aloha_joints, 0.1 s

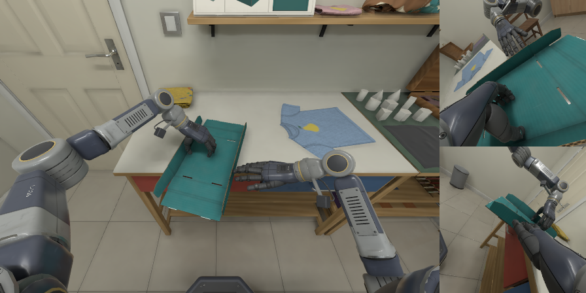R joints 66 36 -66 106 79 -87 -51, 409 -144 800, 6 22 -97, 26 94 22, 31, tips 56 104 74, 27 143 97, 2 156 96, -18 145 97, -39 119 90. L joints 25 81 -84 55 113 -76 -72, 561 78 817, 1 1 -100, 13 99 1, 61, tips 15 -9 124, 21 -83 125, 4 -86 125, -12 -84 122, -28 -87 109. Torso joints 453. Base. Head 0 46. Camera 109 0 1316, 70 0 -72, 0 -100 0
[0.438, 1.409, -1.466, 0.965, 1.979, -1.330, -1.259, 0.63, 0.015, -0.009, 0.124, 0.021, -0.083, 0.125, 0.004, -0.086, 0.125, -0.012, -0.084, 0.122, -0.028, -0.087, 0.109, 1.159, 0.633, -1.156, 1.850, 1.380, -1.522, -0.890, 0.32, 0.056, 0.104, 0.074, 0.027, 0.143, 0.097, 0.002, 0.156, 0.096, -0.018, 0.145, 0.097, -0.039, 0.119, 0.090, 0.453, 0.000, 0.000, 0.000, -0.001, 0.799]

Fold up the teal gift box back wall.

[0.418, 1.401, -1.495, 0.954, 1.949, -1.314, -1.248, 0.70, 0.015, -0.009, 0.124, 0.020, -0.094, 0.125, 0.003, -0.089, 0.126, -0.012, -0.084, 0.122, -0.028, -0.086, 0.109, 1.097, 0.678, -1.152, 1.848, 1.354, -1.511, -0.831, 0.35, 0.056, 0.104, 0.074, 0.027, 0.143, 0.097, 0.001, 0.160, 0.091, -0.018, 0.145, 0.097, -0.040, 0.122, 0.086, 0.452, 0.000, 0.000, 0.000, -0.001, 0.797]
